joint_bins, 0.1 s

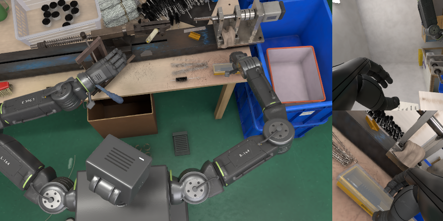R joints 108 69 -121 83 89 -37 13, 602 -458 790, 3 1 -100, 100 6 3, 39, tips 14 12 105, 17 63 106, 3 63 105, -11 62 103, -23 58 92. L joints 110 51 -82 130 39 -29 24, 486 -19 1126, 84 -38 -39, 13 84 -53, 26, tips 13 -20 104, 18 -58 105, 4 -59 105, -10 -59 102, -23 -61 92. Torso joints 557. Base. Camera -9 -175 1983, 34 2 -94, -7 -100 -4

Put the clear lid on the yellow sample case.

128 128 128 128 128 128 128 76 128 128 128 128 128 128 128 128 128 128 128 128 128 128 128 128 128 128 128 128 128 128 80 128 128 128 128 128 128 128 128 128 128 128 128 128 128 128 128 128 128 128
